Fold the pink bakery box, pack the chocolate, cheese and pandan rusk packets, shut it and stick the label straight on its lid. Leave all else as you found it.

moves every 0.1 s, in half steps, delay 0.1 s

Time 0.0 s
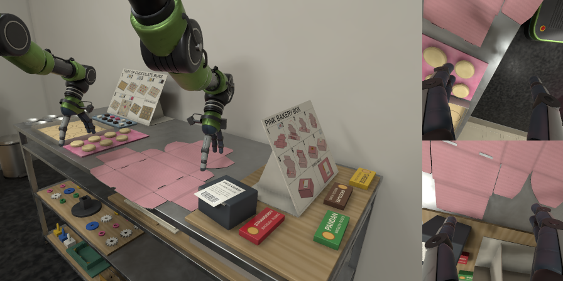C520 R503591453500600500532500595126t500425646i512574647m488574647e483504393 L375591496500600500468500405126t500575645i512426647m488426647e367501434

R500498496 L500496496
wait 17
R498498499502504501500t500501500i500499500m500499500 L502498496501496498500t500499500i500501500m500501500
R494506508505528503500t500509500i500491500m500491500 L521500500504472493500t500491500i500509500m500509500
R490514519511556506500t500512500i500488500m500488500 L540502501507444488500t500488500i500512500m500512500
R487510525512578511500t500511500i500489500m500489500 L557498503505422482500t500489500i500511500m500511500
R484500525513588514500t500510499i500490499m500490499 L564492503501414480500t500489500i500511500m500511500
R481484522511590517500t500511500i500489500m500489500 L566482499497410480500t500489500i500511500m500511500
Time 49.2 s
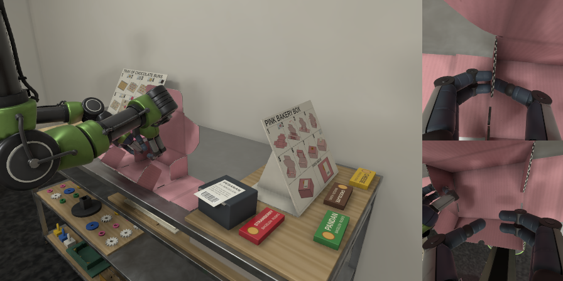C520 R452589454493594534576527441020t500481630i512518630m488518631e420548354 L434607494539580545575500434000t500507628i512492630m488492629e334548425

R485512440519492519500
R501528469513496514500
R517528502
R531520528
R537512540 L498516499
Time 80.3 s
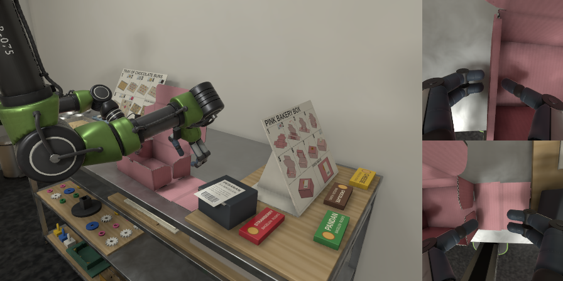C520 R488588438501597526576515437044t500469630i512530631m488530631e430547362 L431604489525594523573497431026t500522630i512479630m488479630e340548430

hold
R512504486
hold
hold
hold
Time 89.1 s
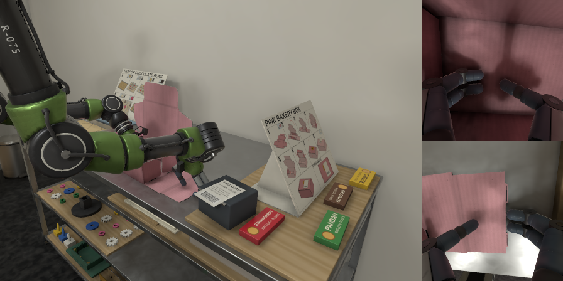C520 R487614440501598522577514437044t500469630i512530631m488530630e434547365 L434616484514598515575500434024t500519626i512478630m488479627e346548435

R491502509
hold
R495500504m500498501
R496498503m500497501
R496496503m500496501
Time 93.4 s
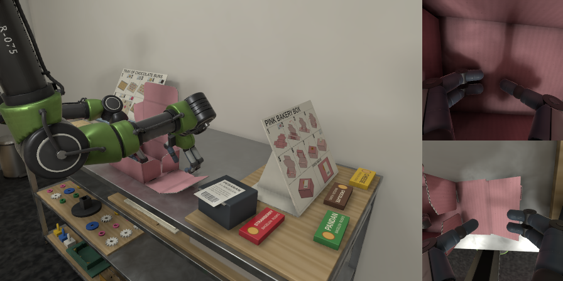C520 R482597446501597523576514437044t500469630i512530631m488529631e431547364 L434616484514598515575500434024t500519626i512478630m488479627e346548435

R533554472
R512550491 Lt500504503
R499538502
R488526509
R486516513
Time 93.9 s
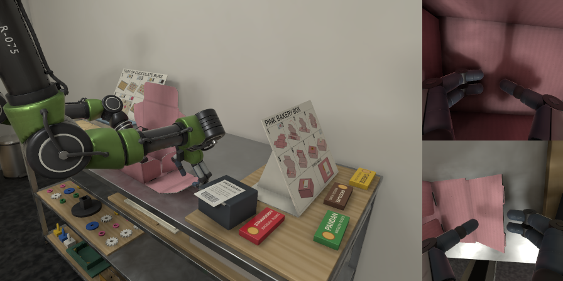C520 R487606442501597522576514437044t500469630i512530631m488529631e433547365 L434616484514598515575500434024t500519626i512478630m488479627e346548435

R488510509
R494502508
R491490509
R486476513
R479464518i500498500
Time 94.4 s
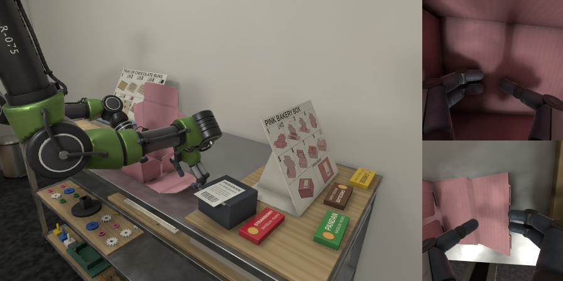C520 R485607443501598522576513436046t500469630i512532631m488532631e433547365 L434616484513598516575500434024t500519626i512478630m488479627e346548435

R473462524m500497500
R467464528i500497499m500496499
R464468533m500495499
R460472536i500497499
R460480536
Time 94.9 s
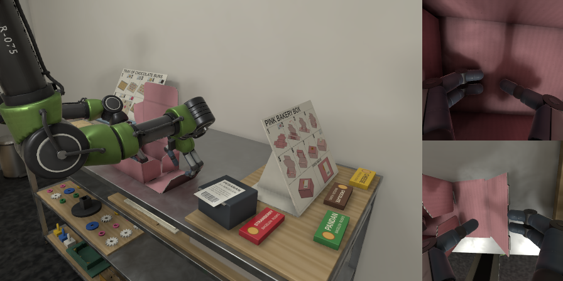C520 R480599448502598522576513436045t500469630i512530630m488531630e431547364 L434616484514598516575500434024t500519626i512478630m488479627e346548435

R470488527i500498501 Lt500503503
Rm500497501
Ri500500501
hold
Ri500501501
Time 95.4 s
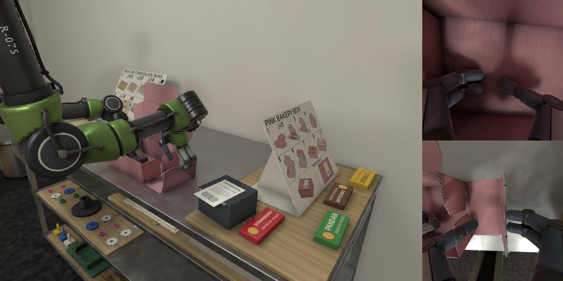C520 R476597452501598522576513436042t500469630i512528630m488529630e430547365 L434616484514598515575500434024t500519626i512478630m488479627e346548435

hold
R506490494m500499500
R517474484499500502500i500501500
R539476466m500501500
R563500445
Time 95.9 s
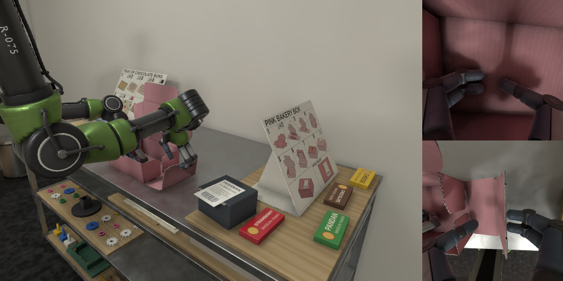C520 R477595450501598522576514437043t500469630i512530631m488528631e430547365 L434616484514598515575500434024t500519626i512478630m488479627e346548435

R568542441
R551584455
R522600480502500501500m500501500
R494594503503500504500
R472566523506498506500
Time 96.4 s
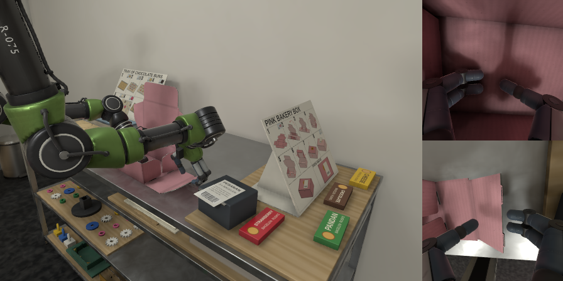C520 R487606442499597523576515437044t500469630i512530631m488529631e433547365 L434616484513598516575500434024t500519626i512478630m488479627e346548435

R458534536507498508500
R450508543
R450490543
R453472541500500500500
R461450534497500496500
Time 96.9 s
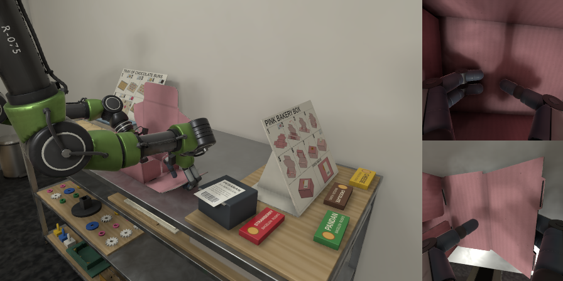C520 R478611449495597525576520438044t500469630i512530631m488530631e433547366 L434616484514598515575500434024t500519626i512478630m488479627e346548435

R465434531
R464428533497500496500i500498499
R460430536
R455434542
R450442546i500498499
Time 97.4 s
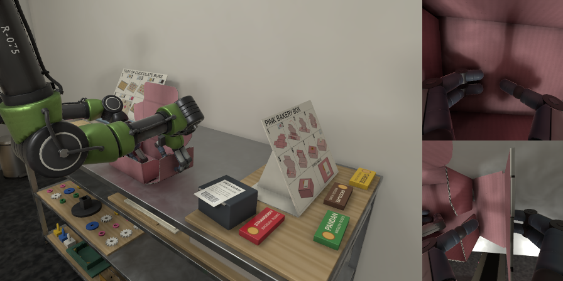C520 R470598456498597524576517437045t500469630i512531631m488531631e430547365 L434616484513598516575500434024t500519626i512478630m488479627e346548435

R446450550i500498499m500498499
R442460553i500498499
R438472555i500499500
R464486533501500498500i500500501
R511502492501502494500i500501501
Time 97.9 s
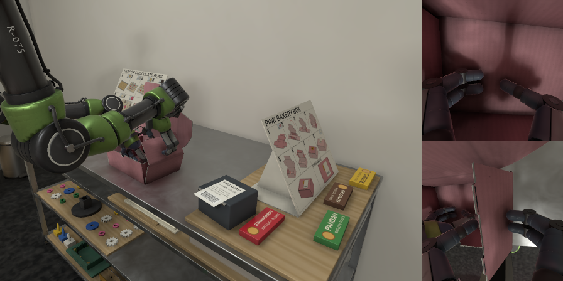C520 R459589466498597524576517437044t500469630i512529630m488531631e429547368 L434616484514598515575500434024t500519626i512478630m488479627e346548435

R555506452503502490500m500498499
R578498431505502491500m500498500
R585478426506500492500m500498500
R583456429509500491500
R583442431511500488500m500500501
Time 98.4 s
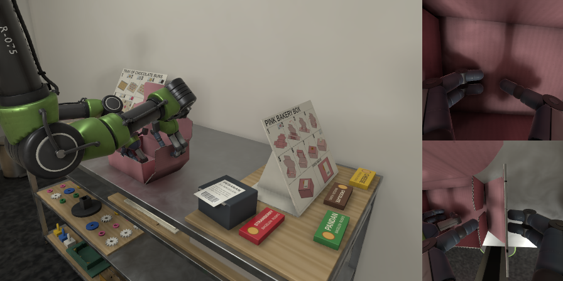C520 R470588456503596527576515437043t500469630i512530631m488529630e428547364 L434616484514598515575500434024t500519626i512478630m488479627e346548435

R584436432515500485500
R571448443512500486500m500501500
R547468464
hold
R506496497
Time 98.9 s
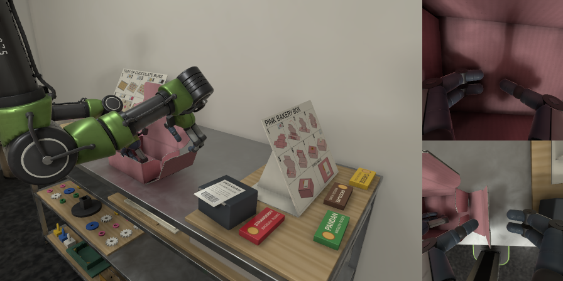C520 R484578445511593535578514439044t500469630i512530631m488530631e428548361 L434616484514598516575500434024t500519626i512478630m488479627e346548435

hold
hold
R525530479503500504500
R546562461505498507500
R547592459509496509500
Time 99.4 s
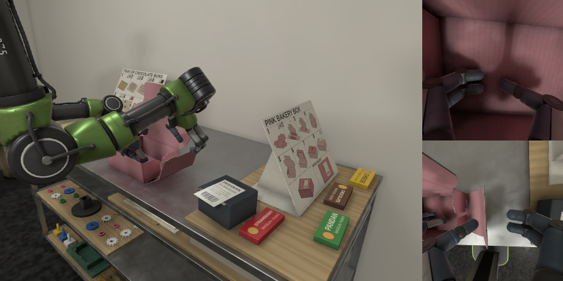C520 R486579443511593535578514439044t500469630i512530631m488530630e428548361 L434616484514598515575500434024t500519626i512478630m488479627e346548435

R529604475509494512500
R502596501510496510500
R478576520509496509500
R459546539507498508500
R445522548502496508500 Lt500504503
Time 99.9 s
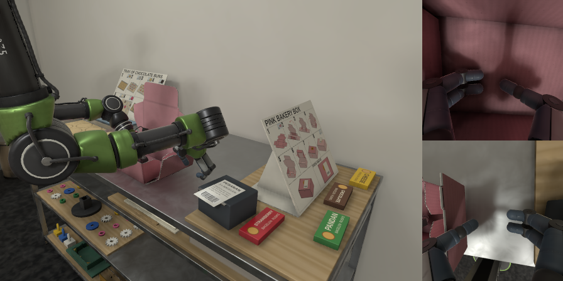C520 R489597441502591542578524443044t500469630i512530631m488530630e430547361 L434616484514598516575500434024t500519626i512478630m488478627e346548435

R438504555501496512500
R436492556500496516500t500500499
R437488557504494522500
R437488557508492527500 Lt500503503m500499504
R440494556513492534500
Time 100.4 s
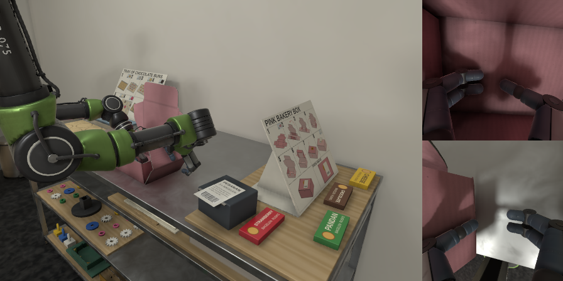C520 R477598452491590543577534445044t500469629i512530631m488530630e430547362 L434616484514598516575500434024t500519626i512478630m488479627e346548435

R438500555517490536500
R437506557516492534500t500499501
R437510557512494525500
R441510550499498506500
R446510546485504490500t500494504
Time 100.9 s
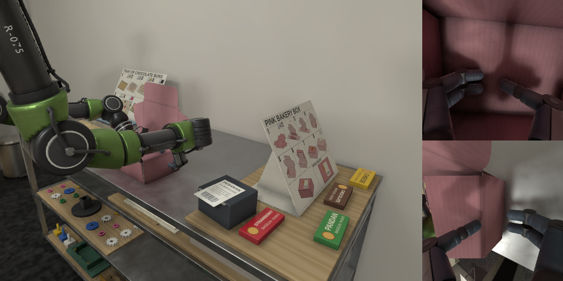C520 R464597463470581550570555454038t500475626i512530631m488530630e433546367 L434616484513598516575500434024t500519626i512478630m488478627e346548435

R461510531483504484500t500493504
Lt500504503
R494502506497502494500
hold
Rt500499501i500499500 Lt500503503
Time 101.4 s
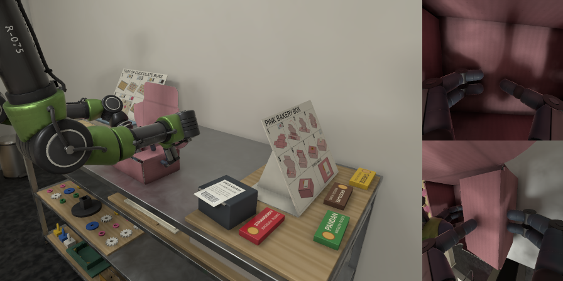C520 R458598468476586545572546449046t500467630i512530631m488530630e431547367 L434616484514598515575500434024t500520626i512478630m488479626e346548435

Rt500503499i500497499m500498499 Li500501500
Rt500504498m500497499
R500506500506500494500
R504516497514500483500i500497499
R507526499523502474500t500503499i500497499m500497500
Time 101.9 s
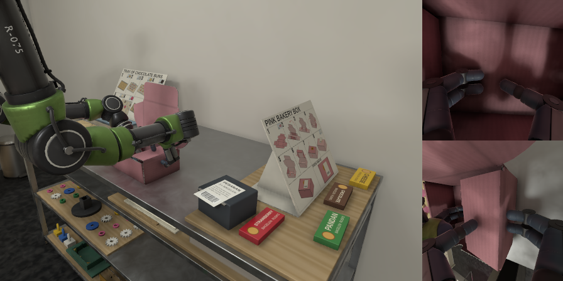C520 R458598468478586546573546449043t500468629i512529630m488529630e431547367 L434616484514598515575500434024t500519626i512479630m488479626e346548435

R511534501529502470500 Li500499500
R514534503532500470500i500498500m500498500
R513536505533498472500 Lt500504503
R513532505531498476500t500502500m500498500
R512526502529498479500t500503500i500498500
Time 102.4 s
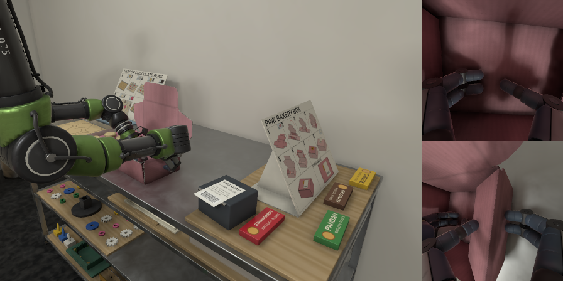C520 R461604468494577563582540459039t500470628i512526630m488526630e426548361 L434616484514598515575500434024t500520626i512478630m488479626e346548435

R513520500524498485500m500498500 Lt500503503
R512518499515498492500t500504499i500498500m500498500 Li500501500
R510514498508498498500t500505499i500498500m500498500 Lm500499504
R507510499t500506499i500497500m500497500
Rt500506498i500497499m500497499
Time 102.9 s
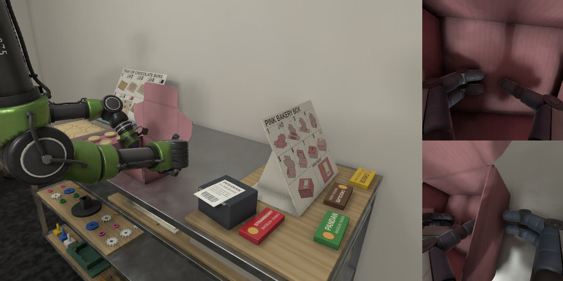C520 R462607469498569573585539465034t500472628i512523629m488523630e426548360 L434616484514598515575500434024t500520626i512478630m488479626e346548435

R504504500t500506498i500496499m500496499
Rt500507498i500496499m500496499 Li500499500
Rt500507498
R502500501t500508498i500497500m500497500
Rt500509497i500497499m500497499
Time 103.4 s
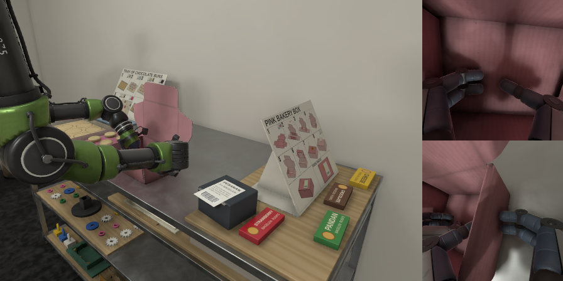C520 R462607469498569573585539465026t500475628i512518628m488518629e426548360 L434616484514598515575500434024t500520626i512478630m488479626e346548435

Rt500509497i500496499m500496499
Rt500509497i500495499m500495499
Rt500510496i500494498m500494498
Rm500493498 Li500501500
Rt500511495i500493497m500493497
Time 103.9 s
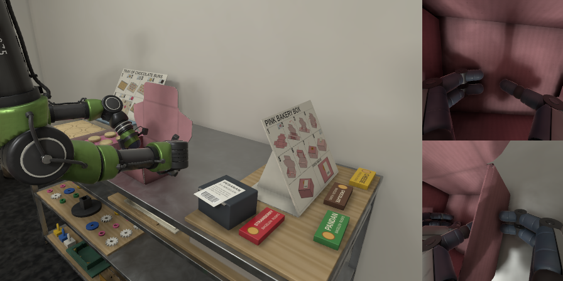C520 R462607469498569573585539465023t500477628i512518629m488518629e426548360 L434616484514598515575500434024t500520626i512478630m488479626e346548435

Rm500492497
R504502500t500512494i500492497
R507504499502498501500
hold
R507504499t500513493i500492496m500491496 Li500499500
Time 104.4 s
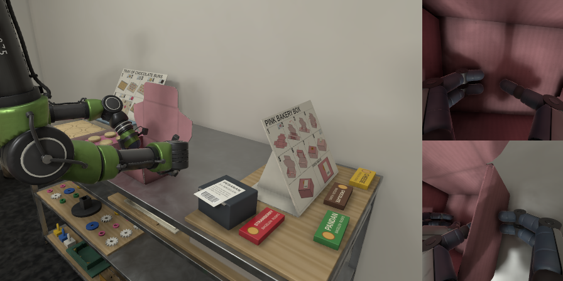C520 R463607468498569573585539466022t500478628i512517629m488517629e426548360 L434616484514598515575500434024t500520626i512479630m488479626e346548435

R507506499
R507506499502500501500t500515492i500492496
R508508502505500498500
R508508502510500494500
R509510505512500491500 Li500501500
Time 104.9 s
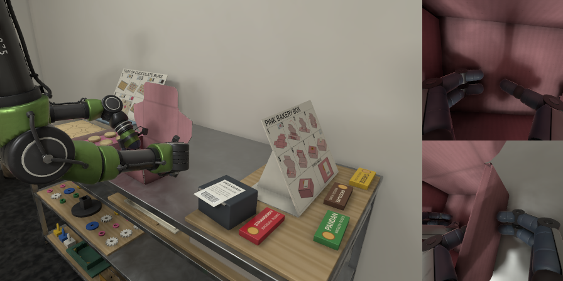C520 R463608468499567574586538467018t500479627i512514627m488515627e426548361 L434616484514598516575500434024t500520626i512478630m488479626e346548435

R509512505515500490500
R510514507515500490500
R510516507516500488500
R510518507517498486500 L497524496
R510522507519498485500 Li500499500
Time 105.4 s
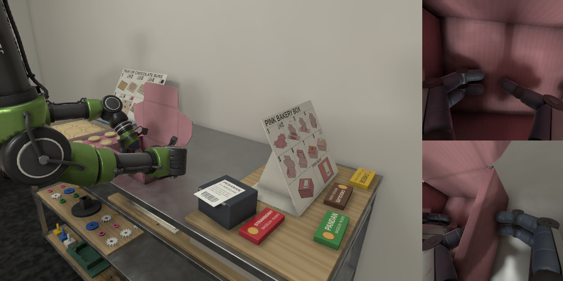C520 R464608469504562578588535468015t500481626i512513627m488513626e425548360 L434616484514598516575500434024t500520626i512479630m488479627e346548435

R510526507522498485500 Lt500503503m500498504
R509530505523498483500
R507532504
R505532503517494489500 L497526496
hold
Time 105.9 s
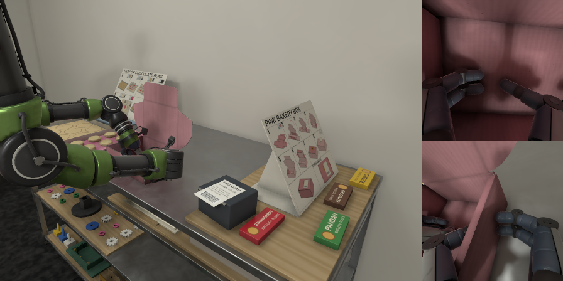C520 R465607470510557582590531468011t500484624i512513626m488513625e424548359 L434616484514598516575500434024t500520626i512478630m488479627e347547435

hold
hold
R503522499506492501500t500506498i500496500m500497501
R501514498501492507500t500502499i500499500m500499500 Lt500507506i500496503m500496505
R499504497496492512500t500499500i500501500m500501500 Lt500511508i500489507m500491508
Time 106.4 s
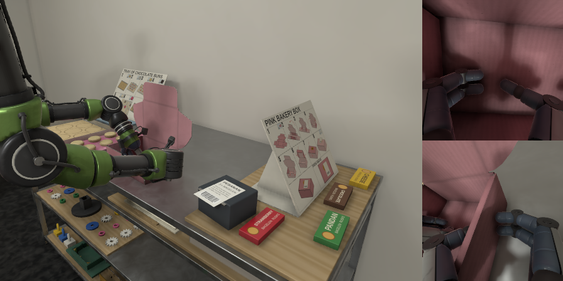C520 R465608470509558581590531468011t500484625i512512626m488512625e424548359 L434616484514598516575500434024t500520626i512478630m488479627e347548435

R499492497495492509500t500498500i500502500m500502500 Lt500516510i500485508m500485511
R500480496498494508500t500497500i500504500m500503500 Lt500518510i500484508m500485510
R500464496498496504500t500496500i500505500m500504500 Lt500522510i500482507m500482510
R493444492489502503500 Lt500524509i500481506m500480510
R487426486476506503500t500498499i500502500 L494528499t500527508i500480505m500478509
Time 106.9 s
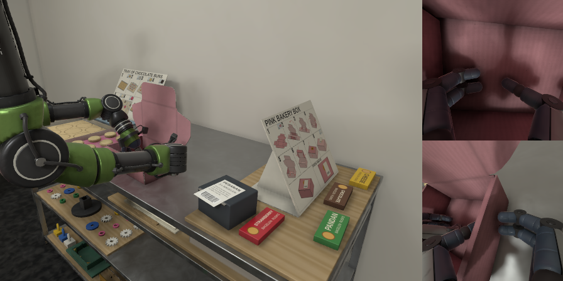C520 R464604468504562579589534469020t500479625i512517626m488516626e424548359 L434614484514598516575500434033t500524631i512471635m488476631e346548434

R483414477466512504500 L493498501t500530508i500481505m500476509
R482410470460514503500t500499501i500503502m500504502 L492464502t500530506i500484503m500473508
R484416453458516502500t500498503i500505503m500506503 L494428503m500472507
R485426435458516502500t500497504i500505504m500506504 L496396507t500502500i500506499m500479503
R487436418457518500500t500497503i500504503m500504503 L484382509501500498500t500487499i500510499m500505499
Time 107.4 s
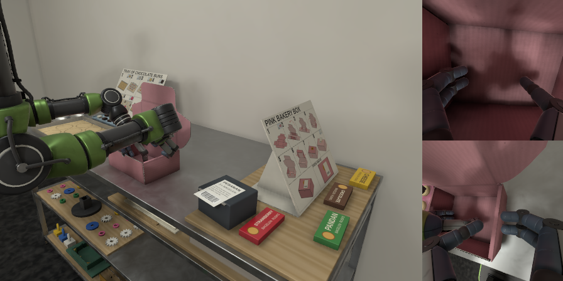C520 R461588462508579560585527454027t500477627i512521628m488521628e419548352 L434607485513598515575500434090t500556640i512451640m488448642e345548434

R486444415459518501500m500503502 L465388515500500496500t500484498i500510498m500515497
R490462438470514500500t500499501i500502501 L443402526499502493500m500516497
L428414536500502491500
R498496487493502501500 L418420542501502489500i500501500
L419428541501502489500t500499500
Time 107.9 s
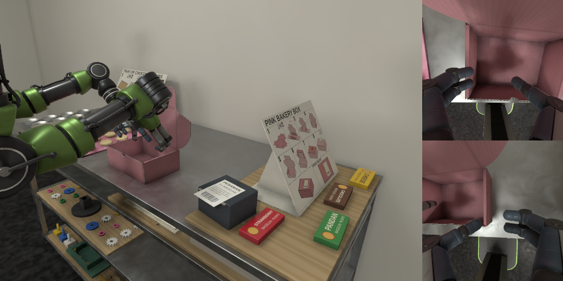C520 R459579449512590541580516442033t500474629i512525631m488525630e416548348 L425586489518597515574496433062t500540638i512461638m488461639e342548432

L442448528502502492500
L467472514
hold
hold
hold
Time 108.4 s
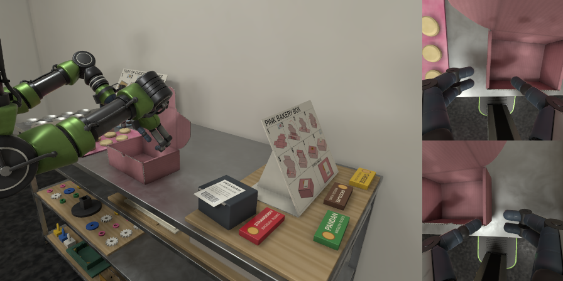C520 R459579449512591540580515442033t500474629i512525631m488525630e416548348 L416578494523596516574494433061t500540638i512462639m488462639e340548430

hold
hold
hold
R496500498
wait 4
Lt500505503i500495503m500495503
Lt500516508i500484508m500484508
Lt500526508i500473508m500473508
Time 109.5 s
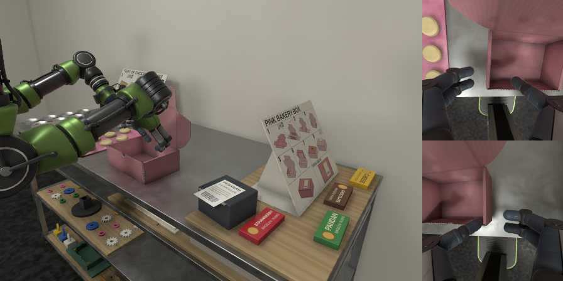C520 R459580449512591540580515442033t500474629i512525631m488525630e416548348 L416578494522596516574494433063t500541638i512461639m488461639e340548430

Lt500526505i500476505m500476505
Li500481501m500481501
Lt500510499
Lt500505499
hold
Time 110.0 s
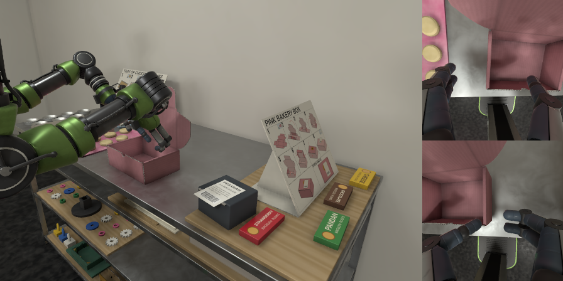C520 R459580449512591540580515442033t500474629i512525631m488525630e416548348 L416578494522596516574494433126t500572646i512427647m488427647e340548430

hold
Rt500493506i500506505m500506506
Rt500478515i500521514m500521515
Rt500462516i500538516m500538516
Rt500462510i500541509m500541509
Rt500476503i500528502
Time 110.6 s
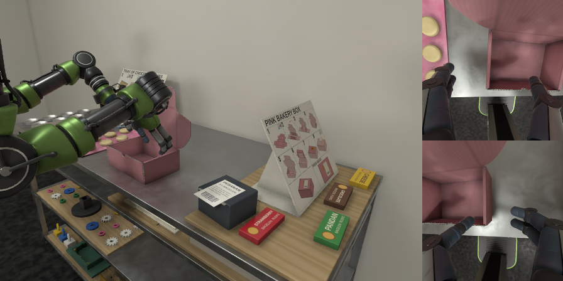C520 R459580449512591540580515442075t500453644i512545645m488546645e416548348 L416578494522596516574494433126t500575645i512426647m488426647e340548430

Rt500489500i500513499m500513499
Rt500494499
Ri500501500
R504492497501500498500t500502499i500495500m500495500 L493496501501498498500t500495500i500504499m500504499
R524460497503502495500t500511499i500488500m500488500 L457484518507492495500t500488500i500512499m500512499
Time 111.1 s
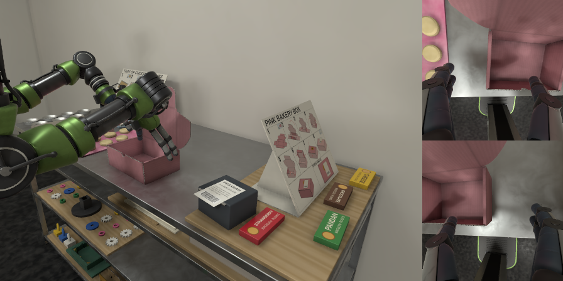C520 R459580449512591540580515442126t500426646i512574646m488574646e416548348 L416578494522596516574494433126t500575645i512426647m488426647e340548430

R549420497504504488500t500511500i500488500m500488500 L413470535515484492500t500488500i500511500
R568390496506506485500t500511500i500489500m500489500 L381458548523478492500t500489500i500511500m500511500
R577378496504508484500t500511500i500489500m500489500 L367454553525476491500t500489500i500512500m500512500
R580376495504508484500t500511500i500489500m500489500 L364454554526474489500t500488500i500511500m500513500
R582376496505508482500t500511500i500489500m500489500 L363454556526474489500t500489500i500511500m500512500
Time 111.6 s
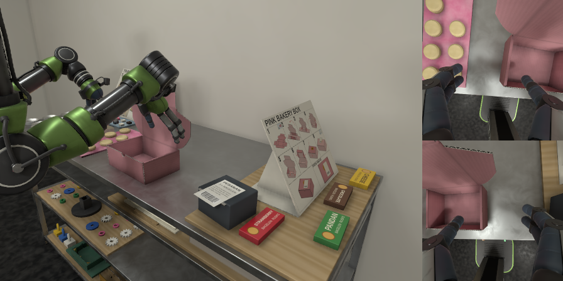C520 R469565449519588542579512440099t500441646i512557647m488557647e419548353 L400572501525593528580496440099t500559646i512443647m488443647e336548422

R582376496507508483500t500511500i500489500m500489500 L365454557526474489500t500489500i500512500m500512500
R582376496507508483500t500502500i500499500m500499500 L364452559527474492500t500489500i500512500m500512500
R580376495506508485500t500510500i500492500m500492500 L363452556527474492500t500488500i500512500m500512500
R580374495505508482500t500504500i500496500m500496500 L370456553524474493500t500488500i500512500m500512500
R580374495505508482500 L405468538519480494500t500499500i500501500m500501500
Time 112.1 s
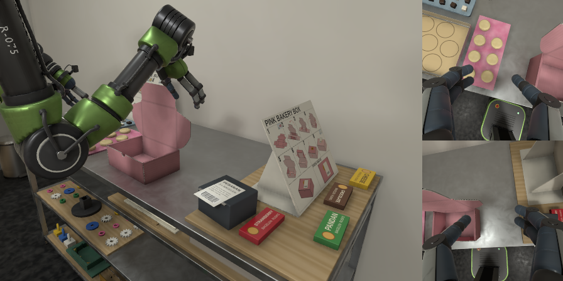C520 R486539448532584545577505436075t500453646i512546647m488546647e432547365 L373563514526584548589498454063t500541646i512460647m488461647e339547414

R575380495504508484500t500508498i500493499m500493499 L446482521t500494499i500505499m500505499
R555414495504506488500t500500499i500499500m500499500 Lt500498500i500501500m500501500
Rt500499500i500501500 Lt500493499i500505500m500505500
Lt500497500i500503500m500502500
R501494498 Lt500496500i500503500m500503500
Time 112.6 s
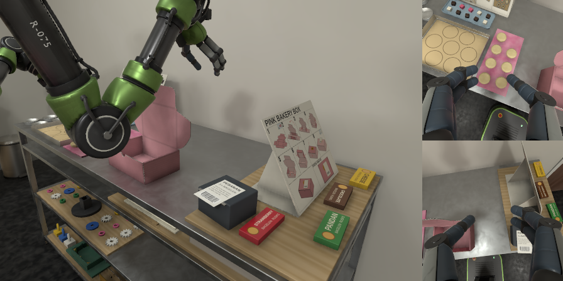C520 R500519448541579545574500433064t500459645i512540647m488540647e447542376 L361559519524579557593499462049t500533645i512467647m488468646e342547415

Rm500501500 Lt500491498i500507499m500507499
Lt500501500i500501500m500501500
B500498501
Lt500505501 B500490505
B501479511
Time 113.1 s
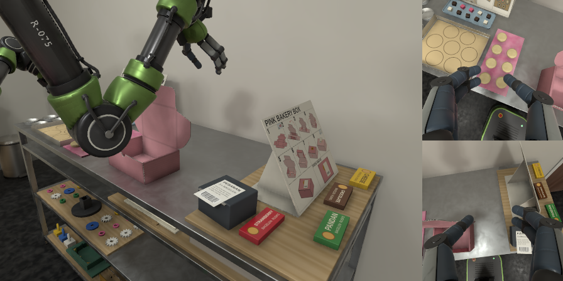C520 R500518448542579546574500433067t500457646i512541647m488541647e448542376 L360559519523579557593500462041t500529645i512471646m488472646e342547414

B502468517
B503459522
B503450526
B503443530
B504438533
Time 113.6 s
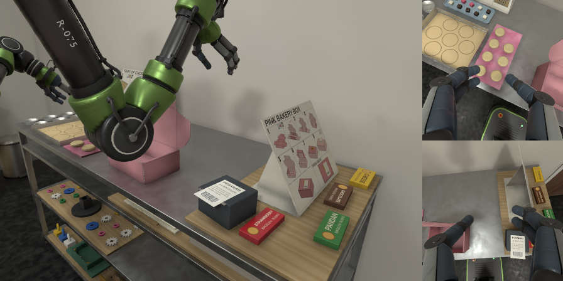C520 R509518445539579548578500438067t500457646i512541647m488541647e462542371 L365559507520579558595500469044t500531645i512470646m488471646e353547401

B505435535
B505434536
B504434536
B504435535
B504439533
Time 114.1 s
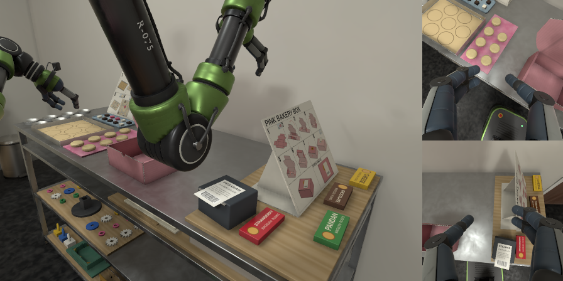C520 R527518443532579553586500448067t500457646i512541647m488541647e489542362 L376559485512579560598500481044t500531645i512470646m488471646e378547379

B504445530
B503453525
B502461521
B501471516
B501482510
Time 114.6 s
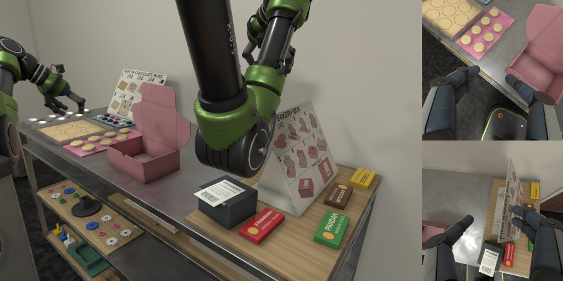C520 R542519442526579556590500457067t500457646i512541647m488541647e512542358 L388558468505579561600500491044t500531645i512470646m488471646e400547363

B501493504
hold
hold
hold
hold
